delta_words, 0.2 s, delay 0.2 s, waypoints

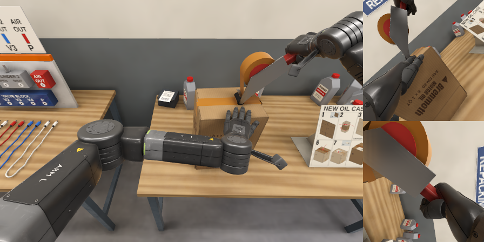R 399 256 550, 54 75 38, -41 -17 90, 0, tips 21 60 107, 20 39 76, 5 39 65, -10 33 62, -22 33 61. L 198 451 383, 15 91 39, -33 42 -85, 33, tips 56 -104 75, 27 -146 93, 4 -156 98, -18 -147 94, -40 -124 84. Base. Head 0 43. Camera 1482, 0 69 72, 100 0 0

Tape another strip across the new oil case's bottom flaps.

R right 70 down 10 tipaway 0t503518487i499494497m500502494r500503491l501502495 L left 1 down 6 tipnear 2 cw 1 close 4t500500500i500503504m501506507r500504505l500501502 B500499500 E499500
